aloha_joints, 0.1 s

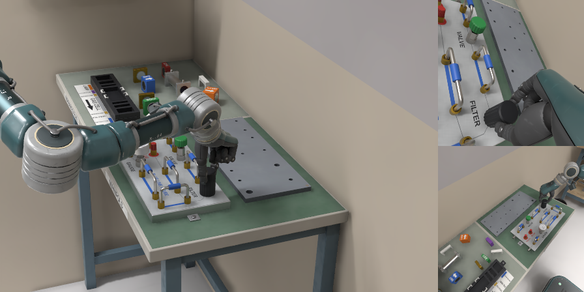R joints 46 67 -49 95 89 -57 -27, 543 -287 60, -1 -1 -100, 71 71 -2, 16, tips 19 25 124, 15 67 126, 7 44 64, -10 41 57, -21 41 52. Torso joints 689. Base. Camera 9 -1581 840, 35 82 -45, 92 -38 2
[0.796, 1.163, -0.860, 1.666, 1.548, -0.996, -0.466, 0.16, 0.019, 0.025, 0.124, 0.015, 0.067, 0.126, 0.007, 0.044, 0.064, -0.010, 0.041, 0.057, -0.021, 0.041, 0.052, 0.689, 0.000, 0.000, 0.000]

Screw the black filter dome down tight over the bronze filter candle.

[0.740, 1.204, -0.853, 1.824, 1.199, -0.929, 0.145, 0.00, 0.025, 0.052, 0.115, 0.019, 0.040, 0.116, 0.007, 0.044, 0.063, -0.010, 0.041, 0.057, -0.021, 0.041, 0.052, 0.689, 0.000, 0.000, 0.000]
